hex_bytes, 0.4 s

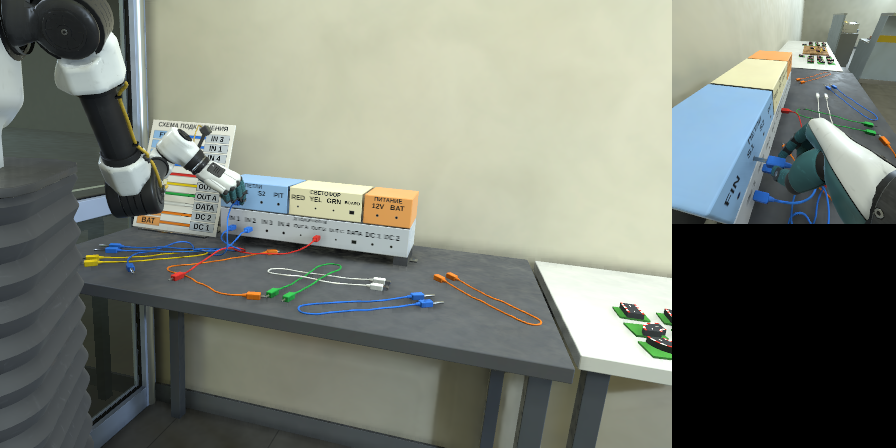R -262 250 1298, 21 82 53, 93 0 -37, 4, tips 17 33 124, 16 59 125, 7 45 62, -10 43 56, -22 41 51. Base. Camera 395, 1 23 97, 100 -6 0

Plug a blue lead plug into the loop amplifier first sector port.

8117F880D7E5808847FFF7FB80C7FE8027F0800800800800800800800800800800800800800
